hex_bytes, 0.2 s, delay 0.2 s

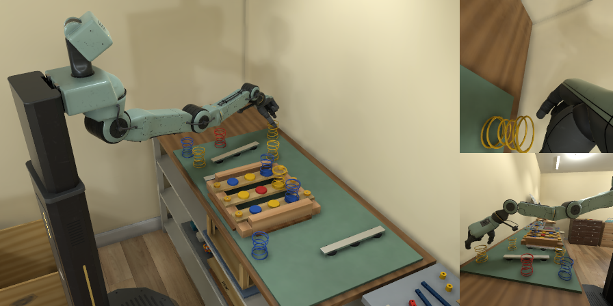R 210 1005 1940, 57 82 -5, 8 0 100, 50, tips 20 9 149, 19 104 150, 8 52 89, -13 48 79. Camera 1112, 0 52 85, 100 1 0

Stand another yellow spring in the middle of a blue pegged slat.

7F4807809800800800902800800800800800800800800800800800800
